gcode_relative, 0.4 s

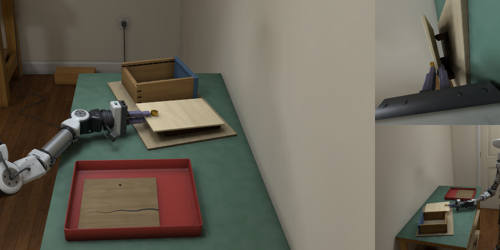R 780 -141 57, 93 -36 -6, -6 3 -100, 10. Base. Camera -182 -1336 865, 61 63 -48, 73 -68 4

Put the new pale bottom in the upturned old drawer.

G91 G1 X-3.3 Y1.2 Z5.5 A-0.1 B-0.2 C0.0 S0.0
